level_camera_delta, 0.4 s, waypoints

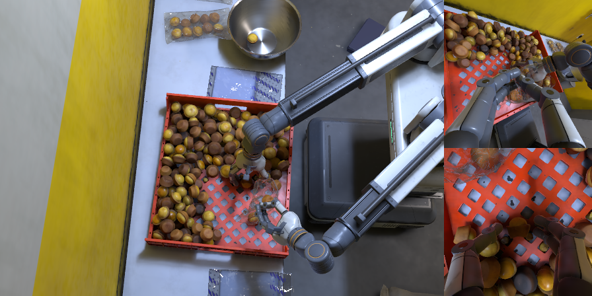R 96 1632 459, -6 94 -34, -98 1 20, 51, tips 0 -35 145, 12 34 146, -12 34 146. L 128 1445 330, -52 55 65, 39 -52 76, 0, tips 0 3 146, 12 -4 148, -12 -4 148. Camera 1664, 1 94 33, 100 -1 0

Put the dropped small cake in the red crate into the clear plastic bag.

R500504498500500500501t500500500i500500500m500500500 L500500500t500490495i500510495m500510495
